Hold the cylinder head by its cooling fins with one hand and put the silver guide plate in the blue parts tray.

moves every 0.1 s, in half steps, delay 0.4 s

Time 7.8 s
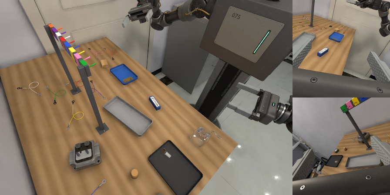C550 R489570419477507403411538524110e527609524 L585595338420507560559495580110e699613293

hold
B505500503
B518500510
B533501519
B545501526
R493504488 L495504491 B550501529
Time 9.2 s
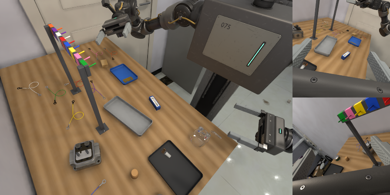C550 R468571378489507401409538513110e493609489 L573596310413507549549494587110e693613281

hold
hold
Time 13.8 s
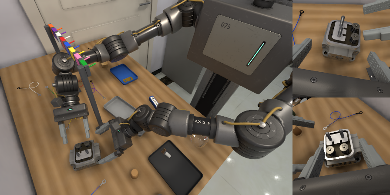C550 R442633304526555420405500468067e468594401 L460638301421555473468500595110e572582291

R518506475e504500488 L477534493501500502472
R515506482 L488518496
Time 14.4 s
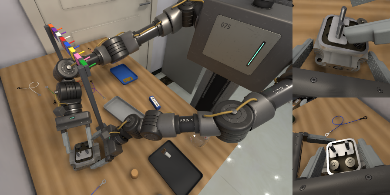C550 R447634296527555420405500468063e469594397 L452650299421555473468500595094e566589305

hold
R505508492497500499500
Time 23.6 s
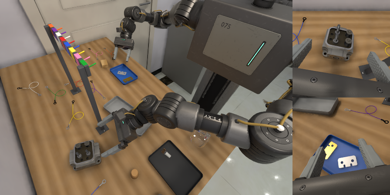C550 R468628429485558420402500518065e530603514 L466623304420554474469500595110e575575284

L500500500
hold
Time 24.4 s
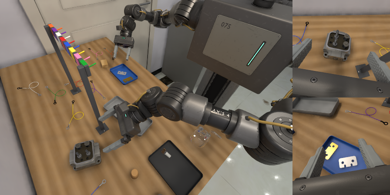C550 R468627429485558420402500518065e530603514 L468618304420554473468500595110e575573283

hold
hold
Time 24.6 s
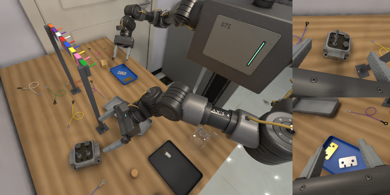C550 R468627429485558420402500518065e530603514 L468618304420554473468500595110e575573283

done
